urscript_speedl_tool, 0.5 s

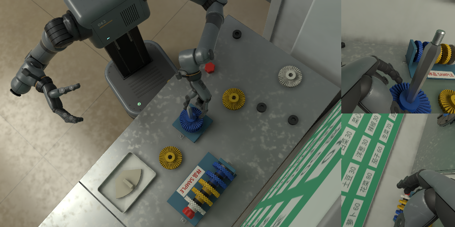R -474 1144 402, 99 -6 -10, -8 34 -94, 96, tips 17 -13 122, 29 106 123, 6 107 125, -18 107 121. L -73 1417 443, -39 72 -58, -87 -9 49, 37, tips 18 -9 124, 27 -81 125, 6 -44 67, -13 -41 60. Base. Camera 1534, -12 95 29, 99 12 0

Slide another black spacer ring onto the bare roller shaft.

speedl(in_tool([0.000, 0.000, 0.000, 0.00, 0.00, 0.00]), a=5) # right
rq_move(0) # right
set_thumb([0.000, 0.000, 0.000]) # right
set_index([0.000, 0.000, 0.000]) # right
set_middle([0.000, 0.000, 0.000]) # right
set_ring([0.000, 0.000, 0.000]) # right
speedl(in_tool([-0.091, -0.141, -0.120, 0.15, 0.00, -0.17]), a=5) # left
rq_move(157) # left
set_thumb([-0.001, -0.003, 0.000]) # left
set_index([-0.001, 0.003, 0.000]) # left
set_middle([0.000, 0.001, 0.010]) # left
set_ring([0.001, 0.001, 0.008]) # left
set_base([0.000, 0.000, 0.000])
